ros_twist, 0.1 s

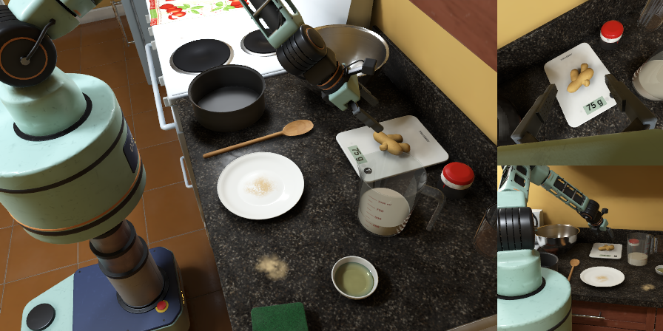R 717 -200 128, 66 -25 -71, -35 -94 0, 79. Camera 313 -808 743, 12 66 -74, 96 -26 -8

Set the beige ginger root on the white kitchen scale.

twist: {linear: {x: -0.034, y: 0.011, z: 0.033}, angular: {x: 0.02, y: 0.03, z: 0.00}}
gripper: {position: 0.079}
